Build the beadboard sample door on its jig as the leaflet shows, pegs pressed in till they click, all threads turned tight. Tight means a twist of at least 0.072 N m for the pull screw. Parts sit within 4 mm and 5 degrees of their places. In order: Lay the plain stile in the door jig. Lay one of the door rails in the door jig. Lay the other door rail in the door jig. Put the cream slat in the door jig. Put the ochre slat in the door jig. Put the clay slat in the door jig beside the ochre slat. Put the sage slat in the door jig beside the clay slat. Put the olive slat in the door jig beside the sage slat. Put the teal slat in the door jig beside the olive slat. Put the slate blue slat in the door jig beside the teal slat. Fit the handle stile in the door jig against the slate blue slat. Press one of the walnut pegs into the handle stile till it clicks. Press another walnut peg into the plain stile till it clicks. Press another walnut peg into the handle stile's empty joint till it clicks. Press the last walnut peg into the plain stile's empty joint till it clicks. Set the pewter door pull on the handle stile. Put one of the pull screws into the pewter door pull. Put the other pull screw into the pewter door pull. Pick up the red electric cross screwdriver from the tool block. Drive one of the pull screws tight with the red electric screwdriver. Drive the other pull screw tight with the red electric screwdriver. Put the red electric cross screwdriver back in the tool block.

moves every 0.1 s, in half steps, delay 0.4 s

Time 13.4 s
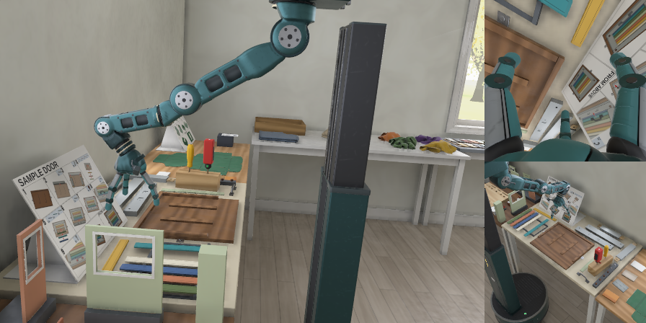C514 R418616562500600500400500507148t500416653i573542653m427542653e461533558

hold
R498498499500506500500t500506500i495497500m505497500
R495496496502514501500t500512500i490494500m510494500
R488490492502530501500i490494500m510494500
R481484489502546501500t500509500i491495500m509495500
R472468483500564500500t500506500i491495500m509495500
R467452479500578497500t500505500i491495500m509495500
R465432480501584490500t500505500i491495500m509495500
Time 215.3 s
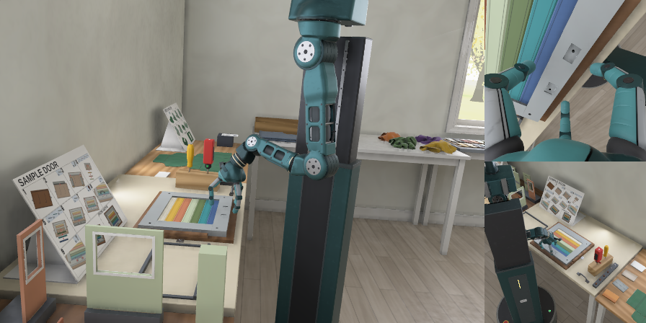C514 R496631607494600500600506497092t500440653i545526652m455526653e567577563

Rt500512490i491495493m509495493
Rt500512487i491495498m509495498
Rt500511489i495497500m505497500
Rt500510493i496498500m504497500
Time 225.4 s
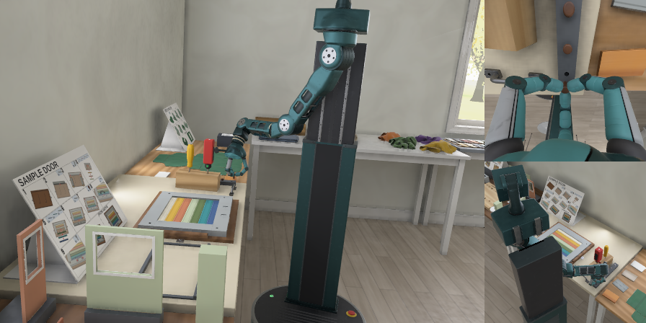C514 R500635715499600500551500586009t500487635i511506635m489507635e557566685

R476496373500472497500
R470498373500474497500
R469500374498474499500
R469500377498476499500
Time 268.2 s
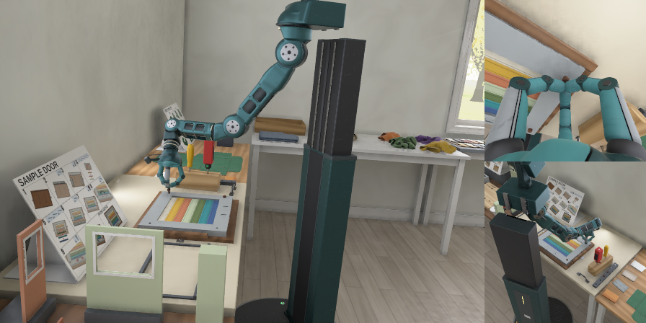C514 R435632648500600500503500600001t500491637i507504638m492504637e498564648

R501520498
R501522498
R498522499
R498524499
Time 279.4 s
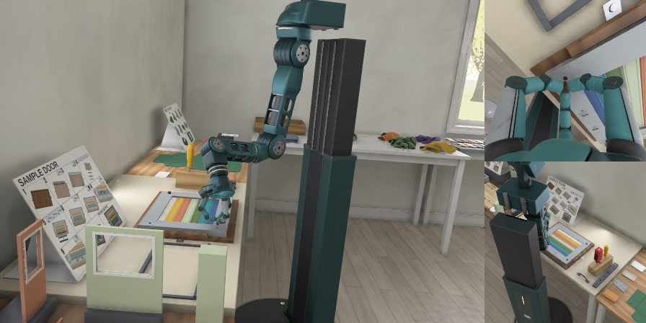C514 R488633568500600501453499588009t500487636i511506636m489506636e532577624

R500508500i495496496m505495495
R499512502i495496496m505495495
R499514502500500503500i495496496m505495496
R500514500i496496496m505496496
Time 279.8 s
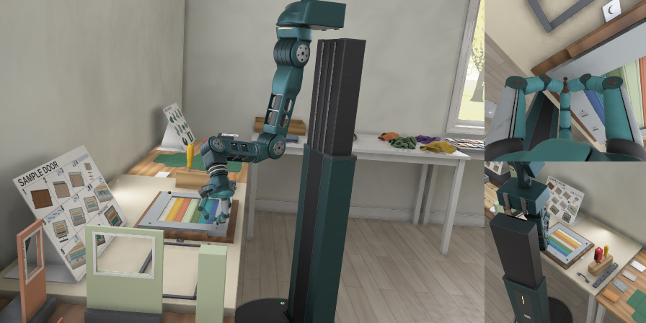C514 R488633568500600500453500588009t500487636i511506636m489506636e532577624

R502512501i496496496m505496496
R500508500i496496496m505495496
R500506500i496496497m505495496
Ri496496497m505495496
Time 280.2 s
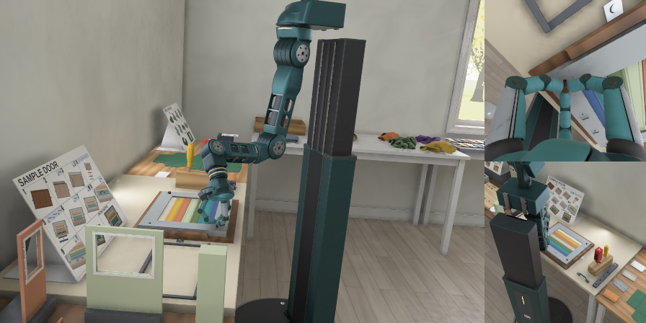C514 R488635568499600500453499588009t500487636i511506636m489506635e532577625

Ri496496497m505495496
Ri496496497m505495496
Ri496496497m505495496
Rt500503498i497497498m504497497
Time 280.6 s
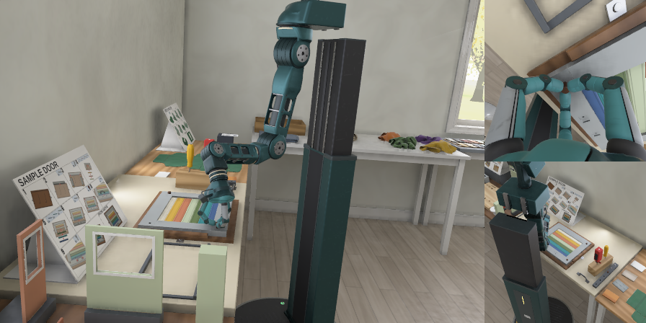C514 R488637568498600500453499588009t500487635i511506635m489506635e532577625

Rt500501499i499499499m501499499
Rt500499500i501500500m499500500
R500496500t500498500
R500490500500500497500t500498500i501501500m499501500
R500486500
R499486502500500497500
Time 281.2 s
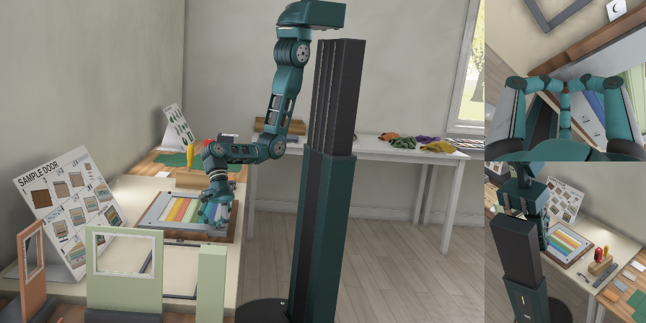C514 R488637568498600500453499588009t500487635i511507635m489506635e532577625

R500492500
R500496500
hold
Rt500502501i499499501m501499501
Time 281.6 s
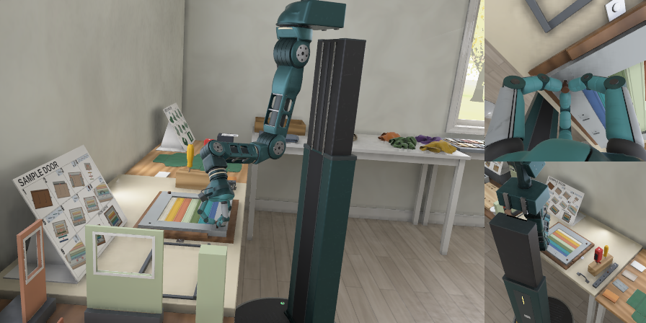C514 R488635568500600500453500588013t500485635i513507636m487507635e532577625

Rt500504501i497498501m503498501
Rt500504501
Rt500500499i499500500m501500500
Rt500506494i491495492m509495492
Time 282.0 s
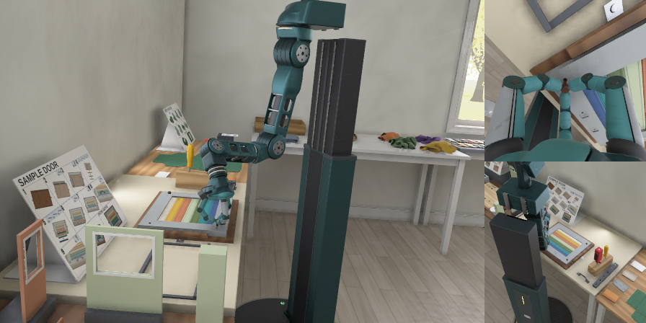C514 R488634568500600500453500588013t500485635i513507635m487507635e531577624

Rt500513489i483490484m517490484
Rt500517486i478488478m521488478
R500504500t500516488i480488481m520488481
R500508500t500515489m519489483
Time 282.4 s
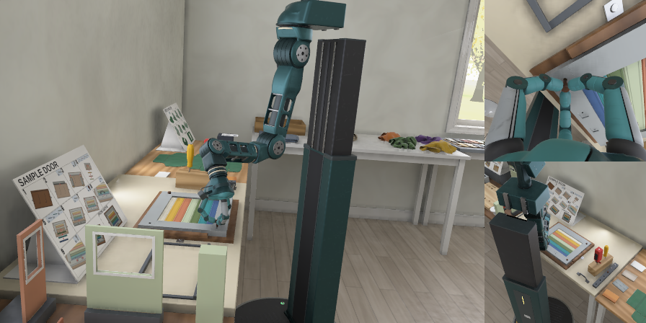C514 R488634568500600500453500588011t500486637i512507637m488507637e531577624

R500512500i480489483
R500516500
R500516500
R500516500
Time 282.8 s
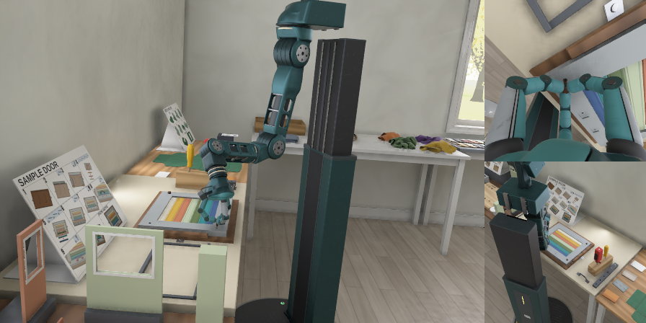C514 R488634568500600500453500588007t500489634i510506634m490506634e531577624

R500516500
R500514500
R500510500
hold
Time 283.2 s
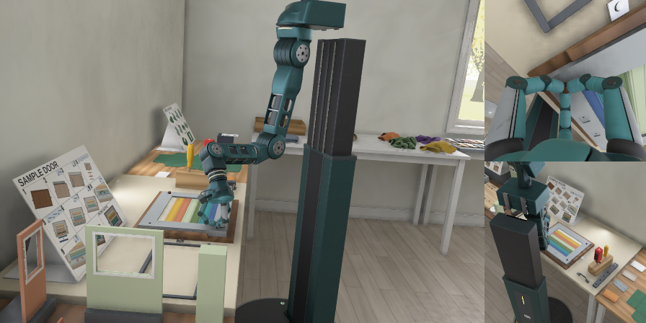C514 R488637568500600500453500588007t500489634i510506634m490506634e531577624

hold
hold
hold
R499510502
R499512502
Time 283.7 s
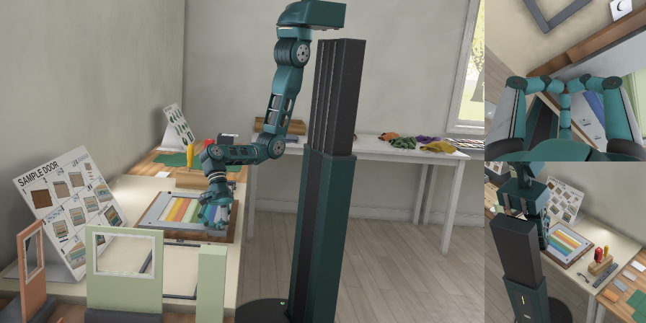C514 R488639568500600500453500588007t500489634i510506634m490506633e531577624

R500514500
hold
Rm519489486
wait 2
R500512503
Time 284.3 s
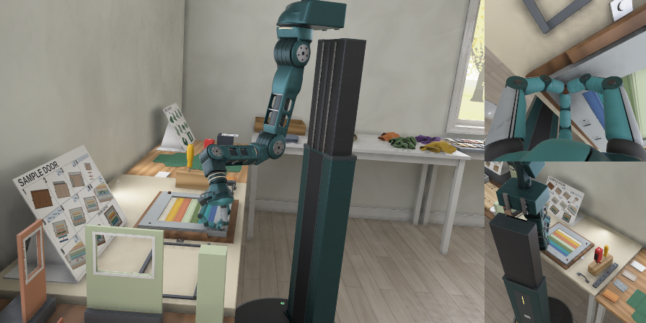C514 R488639568500600500453500588006t500489634i510506634m490506633e531577624

R500514503
R500516500
R500518500
hold
Rm519489483
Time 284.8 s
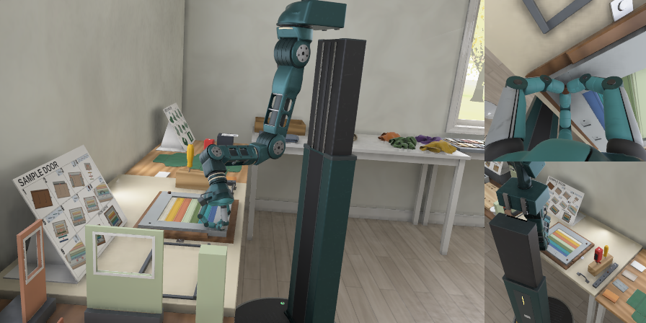C514 R488639568500600499453501588006t500489634i510506634m490506633e531577624

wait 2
R499516502
R499518502
R499520502
R499522502
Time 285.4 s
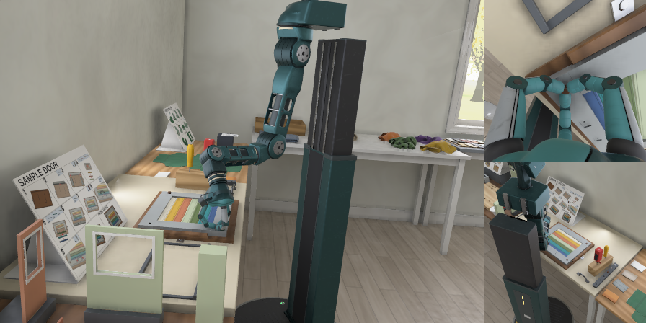C514 R488640568500600499453501588006t500489633i510506633m490506633e531577624

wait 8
R499524502
R500526503
R500528503
hold
hold
R500530503
R500532503
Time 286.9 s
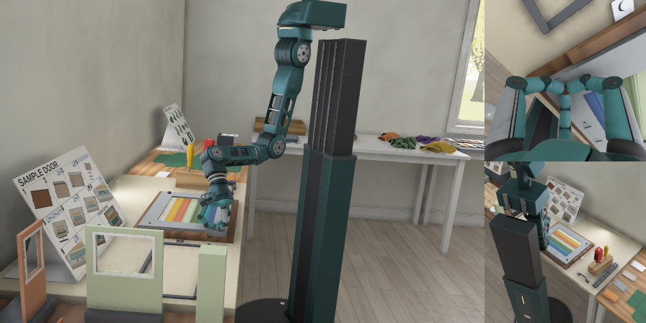C514 R488640567499600499453501588006t500489633i510506632m490506632e531577624

R500534503
R500536503
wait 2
R500532503t500507496i489494494m510494494
R500530503t500500501i499499500m501500500
R499524502t500499500i500500501m500500501
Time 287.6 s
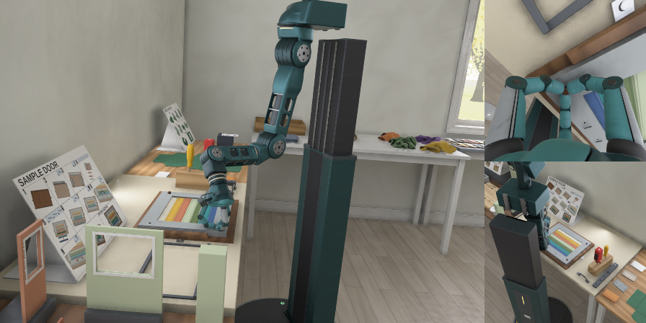C514 R488640567499600499453501588006t500489632i510506632m490506632e531577624

R499518502t500498501i501500501m499500501
R500510500t500498501i501501501m499501501
R500506500t500498502i502501502
R500500500t500498502m499501502
R500496500t500498502i502501502
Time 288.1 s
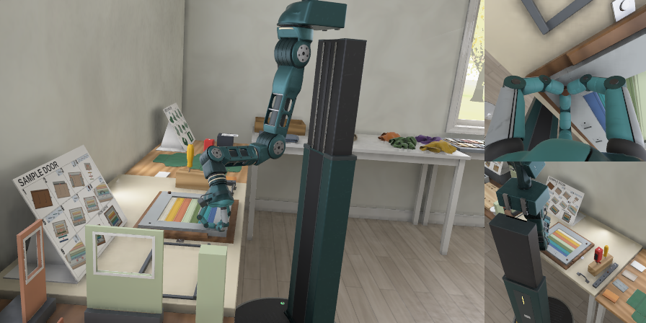C514 R488640567500600499453501588008t500488631i511506631m489506631e531577624

R500494500t500498501
hold
Rt500500499
R500498500t500501500i499500500
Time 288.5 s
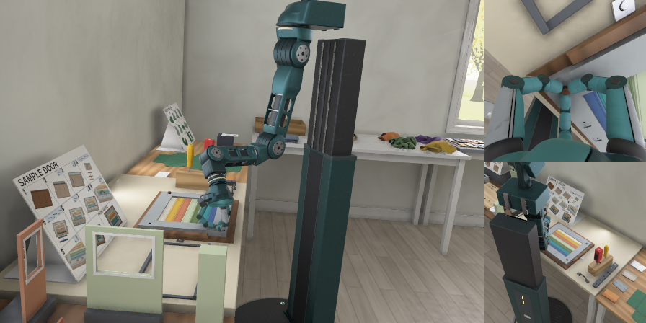C514 R488640567500600500453500588012t500486632i512507632m488507632e531577624

R500494500t500501500
R500490500m500500499
R500482500t500499501i501501501m499500501
R500476503t500497502i503502502m498501502
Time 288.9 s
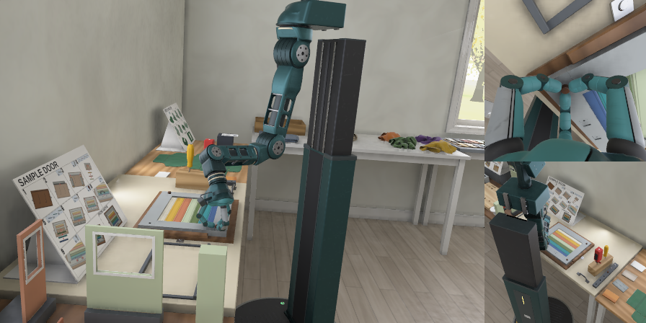C514 R488639567500600500453500588014t500485632i513508633m487507633e531577624

R500476503t500496503i503502503m497502503
R502482501i503502503m497502503
Rt500498502
R500498500m498501501
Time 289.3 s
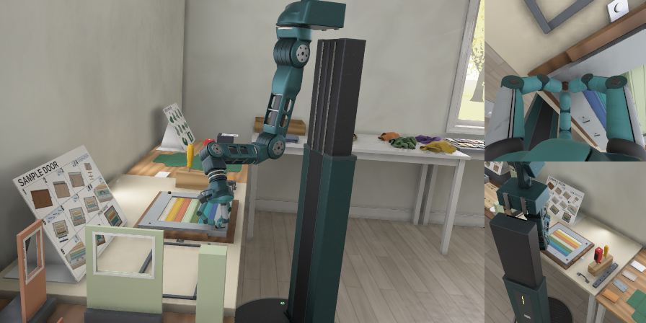C514 R488636567500600500453500588014t500485633i513508633m487507633e531577624

Rt500499501
Rt500505500i496498500m504498500
hold
Rt500505500i496498500
